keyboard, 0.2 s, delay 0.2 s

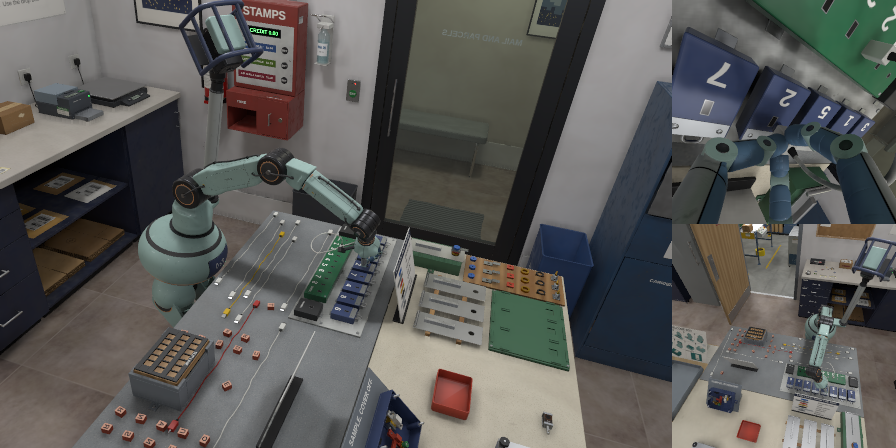R 199 1070 1496, 15 88 46, 25 -48 84, 5, tips 0 -5 142, 12 2 145, -13 2 145. Base. Camera 2023, 4 53 85, 100 -8 0

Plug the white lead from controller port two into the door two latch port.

> f3 z9
